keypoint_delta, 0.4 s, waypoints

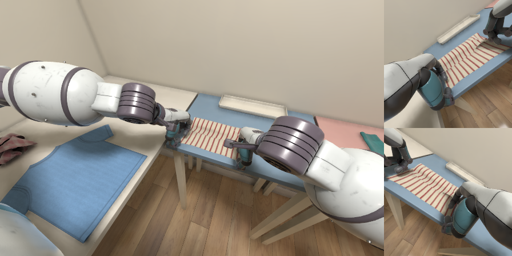R 165 423 292, -9 100 3, 25 -1 97, 12, tips 24 34 133, 26 80 135, 8 54 92. L -41 424 378, 7 100 -3, -51 1 -86, 12, tips 24 -35 133, 26 -81 135, 9 -54 93. Base. Camera 441, 0 69 72, 100 0 0

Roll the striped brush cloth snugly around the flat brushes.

R501520500498501496500501504t500501500i500502501m500500501 L500521500498500497502500504t500501499i500499500m500500500
